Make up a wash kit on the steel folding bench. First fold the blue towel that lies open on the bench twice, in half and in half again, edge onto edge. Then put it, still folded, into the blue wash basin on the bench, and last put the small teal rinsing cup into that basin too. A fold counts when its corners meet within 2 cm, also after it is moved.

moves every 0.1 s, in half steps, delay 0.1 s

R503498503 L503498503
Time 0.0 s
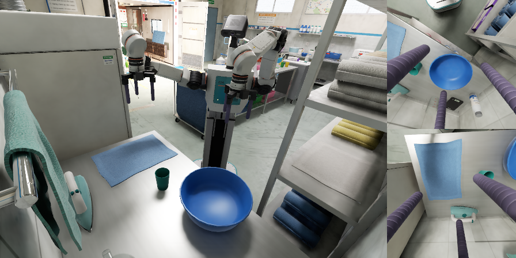C531 R439588464500600500600500493116e422563553 L550593439500600500600500493116e607514519

R504506510 L494508508
R503522523499502502495 L479520519499502502495
R502540538499504502500 L459536531499504502500
R503554551498506499491 L444550540497506501491
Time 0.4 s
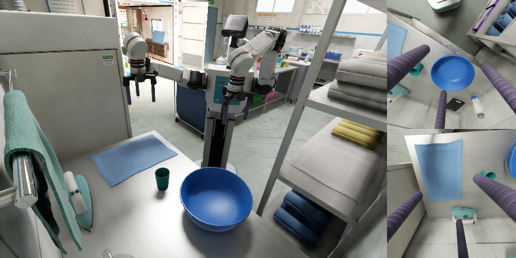C531 R439590466499600500600501492116e420565555 L548596440500600500600500492116e606514519

R501562559498506499500 L436560545497506501500e472516490
R502564562499506502496 L435560546497506501496e484520476
R506566559499506502500 L435560546499506502500e480522476
R508566558499506502496 L438562545499506502496e476526475
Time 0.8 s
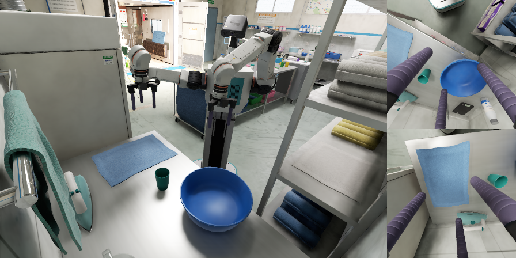C531 R439604478499600498599501488103e416577567 L534608449500600499599500488103e601517518

R505566561499506502500 L435562546498506504500e471530477
R502566562500506500496 L432562548498506504496e473536471
R502566562500506500500 L432560548497506501500e478544460
R503566560499506502497 L433560546497506501497e479552452
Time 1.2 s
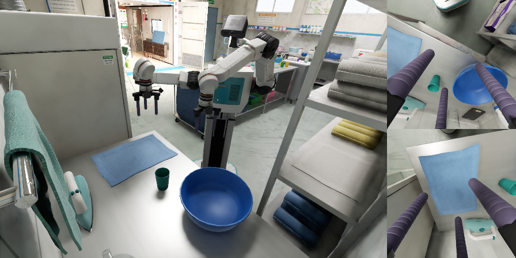C531 R439619491498600497599502483095e414592580 L519622459498600498599501483095e595522514

R506566559499506502500 L435562546498506504500e476558453
R506566559500504500496 L435562546498506504496e473564456
R505564561500506500500 L435560546498506504500e466570457
R503566560499506502500 L433560546498506504500e462576462
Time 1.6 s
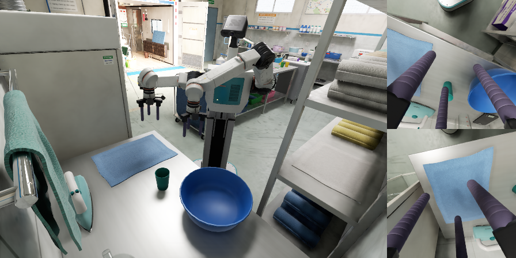C531 R440634504497600496598502479088e417606594 L504636469498600497598502479088e591534504

R503548545499504502500 L453544535e475568466
R504518521 L480518516499502502500e496550468
L501500503e511536470
R504496500 Le514536471
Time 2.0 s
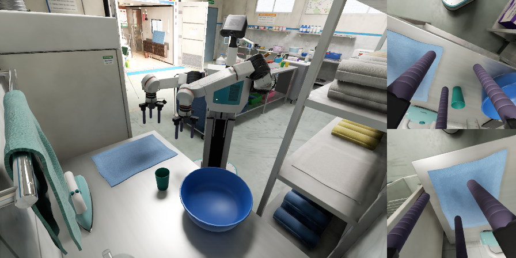C531 R440645513496600496597503476088e422614605 L493646476496600497597503476088e586547497

L504500502e511538474
Le506540476
Le507542477
Le509542478
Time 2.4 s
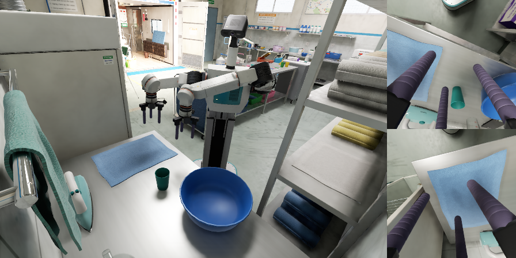C531 R440645512496600496597503476088e422614605 L493646476496600497597503475088e590555491

Le507544479
Le506546481
R502504505500500500496 L498502506498500499496e500550485
R502528527500504500500 L474524521498502499500e471556497
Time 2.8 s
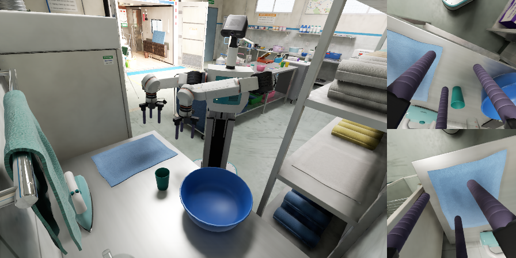C531 R440645512496600496597503476088e422614605 L493646475496600496597503476088e593563486

R503554551497506501493 L447550539499506502493e443556511
R500568556497504501500 L438564544497506501500e434548522
R503570551499504502500 L446566540497504501500e442548524
R505572535499504502500 L465570527e458550517
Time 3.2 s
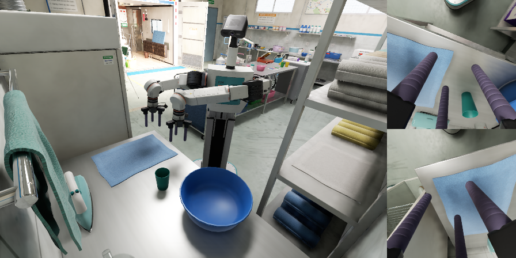C531 R440657522496600495596503473081e429621616 L482657483496600496596502472081e584574487

R506570518 L482572512498502504500e475558507
R504560506 L493562506e487560501
R503544503 L498546504e491550501
R501522503 L501522503e493528501
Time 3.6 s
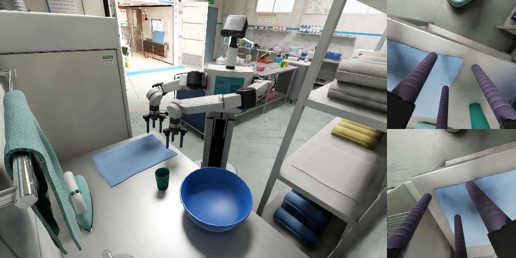C531 R440672525495600495596503471081e436628624 L478672485495600496596503471081e578586489

hold
L503498503
hold
hold
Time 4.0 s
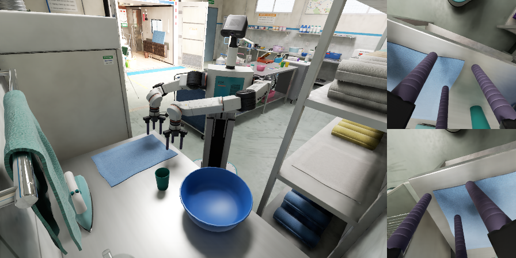C531 R440674525495600495596503471081e437629625 L478674486495600495596504471081e578589489

hold
R503498503 L504496502
R503496503
hold
L503496503
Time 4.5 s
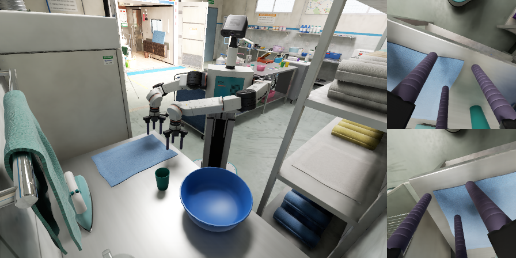C531 R440674526495600495596503471081e437629625 L478674486495600495596504471081e578589489

hold
hold
R500506504 L502506501
R495520507 L499520502
R490532509 L497532503501500498500
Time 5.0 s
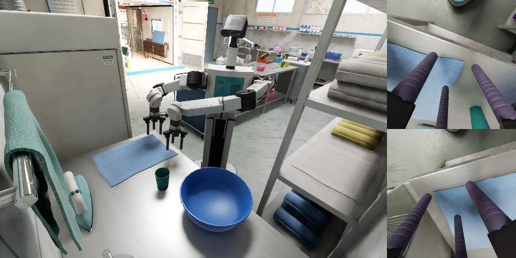C531 R440674526495600495596503471081e438629625 L478674486495600495596504471081e578589489

R489534511500500500500 L497534503
R494530510 L497532503
R500520506 L501522503
R504510502500500500500 L504516502
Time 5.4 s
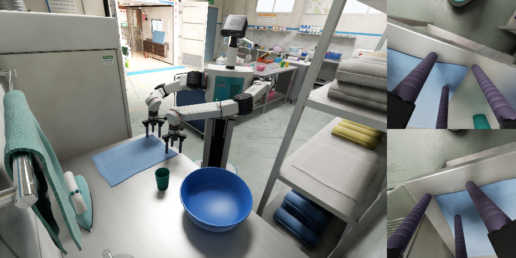C531 R438682528495600495596503471081e441631628 L477683486496600496596503471081e576596490

R502506501 L504516502
R501508503 L502514501
L502506501
L502504501
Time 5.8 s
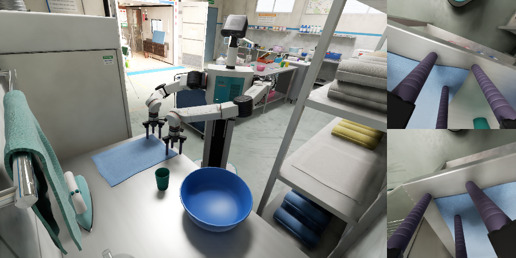C531 R438684528495600495596503471081e442632628 L477684486496600496596503471081e576600491

L502502501
R500500500
R500500500500500500500
hold
hold
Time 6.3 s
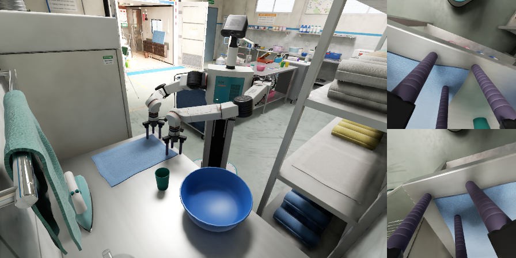C531 R438684528496600496596503471081e442632628 L477684486496600496596503471081e576600491

R499502497499500502490 L502502501500500500490e508574508
R497504497499500502490 L500502500499500502490e508578508
R494504493499500502476 L500502496499500502476e500556511
R490504492498500504468 L495502496499500502467e499540513
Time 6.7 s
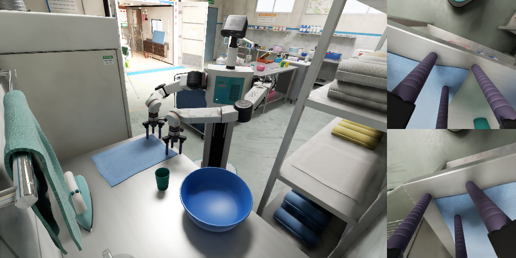C531 R438684528496600496596503471077e441632628 L477684486496600496596503471079e578609491

R487504490 L496502498e494528510
R488504488496502505500 L500502500498500499497e497514507
L500502500498500499490
L500502500500500500505
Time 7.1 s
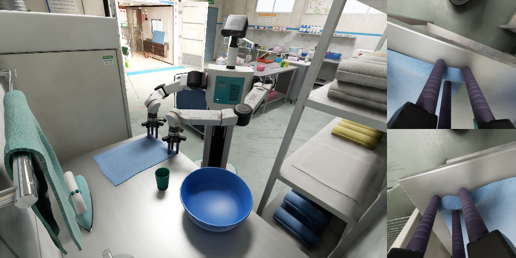C531 R437684526495600495596504472046e441632626 L476684485495600495596503471043e578614493

L502502501502500501509
hold
hold
hold
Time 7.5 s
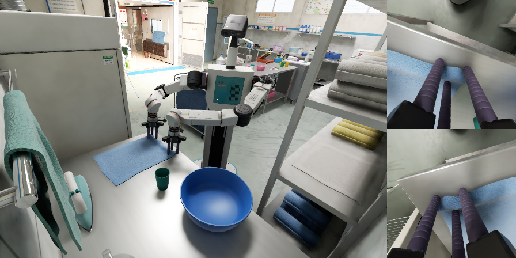C531 R436684526494600495596504471046e441632626 L476684485494600495596504471048e578615493

hold
hold
R494502498497500503490 L498502504497498501490
R493502495495500507490 L497504501496498505490
R492502494494502508490 L497504497495500507490
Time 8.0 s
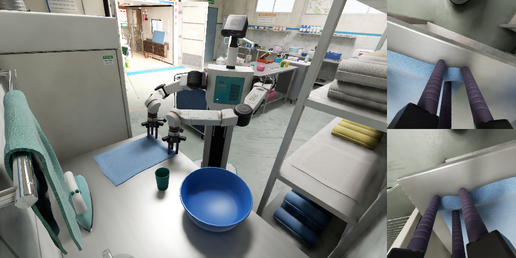C531 R436684526494600494596504472046e441633627 L476684485494600495596504471041e578614493

R490502494495502507490 L496504494495500507490
R489504491493500506490 L495504491493500506490
R489502491492500508490 L492504492493500506490
R490504492495500507490 L492504492496500505490
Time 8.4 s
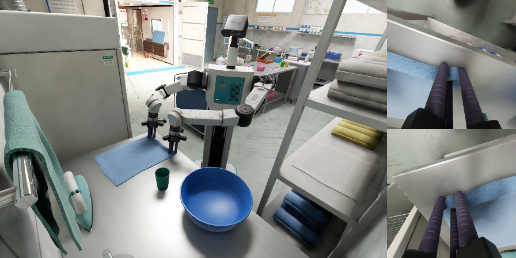C531 R435684524490599490595507471026e443634628 L476684484490599490595507471026e580615492

R494504493498500504490 L492504492497500503490
R495504496499500502491 L493506495498498504490
R494504498499500502493 L498504495499498502491
R496504498499502502493 L499504497497500501491
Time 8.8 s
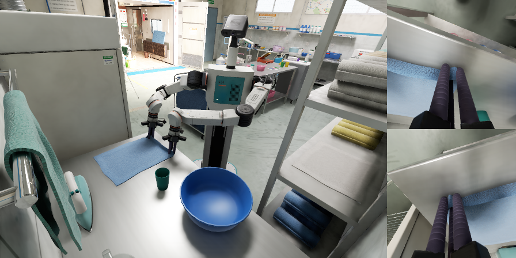C531 R434684523487598488595509471013e443634628 L475684484488599489595508470017e580615491

R498504499499502502493 L499504497497500501493
L501504498499498502493
L501504498500498500493
hold
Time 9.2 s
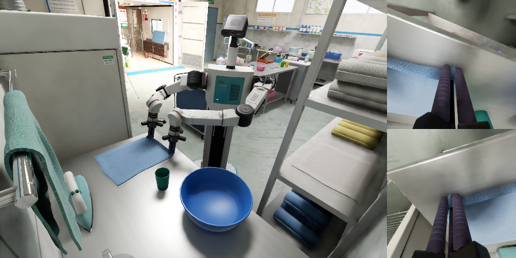C531 R434684523487598488595509471013e443634628 L474684484488599488595509471013e580614491

hold
R498482499505500493500 L503482497504502510500e524510489
R498458499512500488500 L503460497509504519500e544512477
R507438503516502483500 L511438500513502521500e550502473
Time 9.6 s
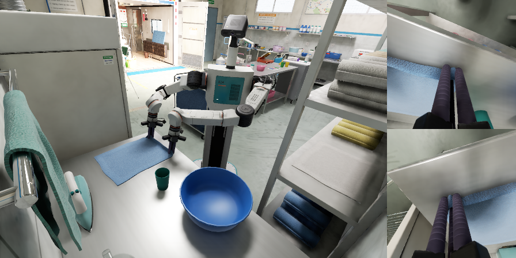C531 R433683523489599489595508471013e442634627 L474683484485598490595512471012e582615490

R519426512519502480500 L521426507513502516500e546488474
R533420520521500481500 L531420513508504506500e536470476
R546418526521502481500 L541418517504502495500e519456480
R554418527520502478500 L548416520502502486500e511440483
